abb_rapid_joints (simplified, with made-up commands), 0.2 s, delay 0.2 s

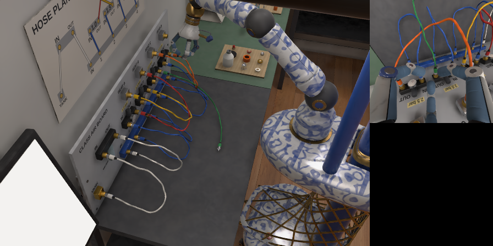R joints -10 44 -36 67 45 80 -93, 639 -12 1055, 9 33 -94, 40 85 34, 27, tips 0 -21 132, 18 11 133, -19 10 132. Torso joints 551. Base. Camera -54 1099 2029, 36 -59 -72, -86 -52 -1
MoveAbsJ [-9.7,43.7,-35.8,66.8,44.7,80.2,-93.5], v10, fine, tool0;
g_MoveTo 26.9;
Set_thumb [0.0,-21.5,132.3];
Set_index [18.0,11.1,132.6];
Set_middle [-19.1,10.4,132.4];
Set_torso [551.0];
Set_base [0.0,0.0,0.0];

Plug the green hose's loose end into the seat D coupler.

MoveAbsJ [-14.3,29.6,-37.3,94.5,36.9,69.2,-121.2], v600, fine, tool0;
g_MoveTo 27.5;
Set_thumb [0.0,-21.7,131.7];
Set_index [18.1,12.0,132.7];
Set_middle [-19.4,10.0,132.3];
Set_base [0.1,0.0,0.0];
